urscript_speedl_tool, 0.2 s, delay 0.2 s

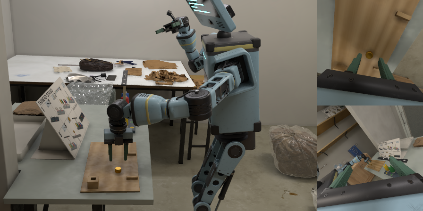R 50 214 1987, -52 13 -84, -75 41 53, 110. L -132 652 1196, 1 100 2, 98 -1 18, 48. Base. Camera 724, 2 33 94, 100 -5 0

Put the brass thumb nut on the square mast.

speedl(in_tool([0.000, 0.000, 0.000, 0.00, 0.00, 0.00]), a=5) # right
rq_move(0) # right
speedl(in_tool([0.000, 0.000, 0.000, 0.00, 0.00, 0.00]), a=5) # left
rq_move(143) # left
set_base([0.000, 0.000, 0.00])
